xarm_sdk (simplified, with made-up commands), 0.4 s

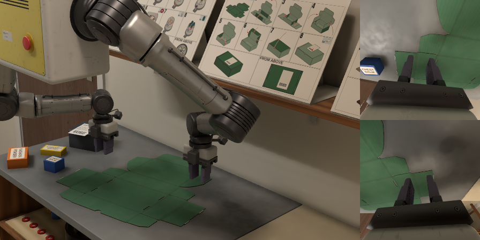R 407 -157 94, 0 -1 -100, 19 -98 0, 32. L 320 233 88, 0 0 -100, 19 -98 0, 31. Base. Camera -735 -1294 855, 64 69 -34, 74 -68 1
right.set_servo_cartesian([406.6, -156.7, 94.4, 179.7, 0.2, 11.0])
right.set_gripper_position(286)
left.set_servo_cartesian([319.9, 233.3, 88.2, 179.8, 0.1, 11.0])
left.set_gripper_position(282)
base.move(0.0, 0.0, 0.0)

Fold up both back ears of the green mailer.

right.set_servo_cartesian([415.1, -136.8, 67.9, 179.8, 0.0, 13.0])
right.set_gripper_position(1)
left.set_servo_cartesian([323.8, 256.1, 68.5, 180.0, 0.0, 12.9])
left.set_gripper_position(0)
base.move(0.0, 0.2, 0.0)
